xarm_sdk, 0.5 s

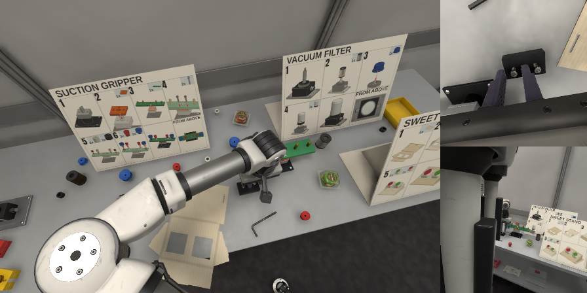R 557 -213 48, 0 1 -100, 37 93 0, 26. Base. Camera 445 -16 655, 41 -27 -87, -60 -80 -4
arm.set_servo_cartesian([556.6, -213.3, 48.0, 179.7, -0.1, 158.1])
arm.set_gripper_position(200)
base.move(0.0, 0.0, 0.0)

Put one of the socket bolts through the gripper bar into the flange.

arm.set_servo_cartesian([556.6, -213.2, 51.8, 179.7, -0.1, 158.1])
arm.set_gripper_position(0)
base.move(-0.1, 0.1, 0.0)
